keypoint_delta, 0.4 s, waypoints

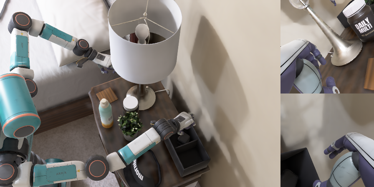R 235 1451 698, 39 92 0, 58 -24 78, 61, tips 15 10 122, 24 86 123, 6 85 123, -9 31 78, -18 32 70. L -145 1528 1056, 35 93 -11, -88 37 29, 14, tips 18 -24 104, 17 -71 105, 6 -36 87, -9 -32 78, -18 -32 70. Camera 1630, 1 86 52, 100 -1 0

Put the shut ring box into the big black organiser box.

R500491500503499504498501497t500500500i500500500m500500500r500500500l500500500 L500501500504497499496501501t500501500i500500500m500501500r500500499l500500500
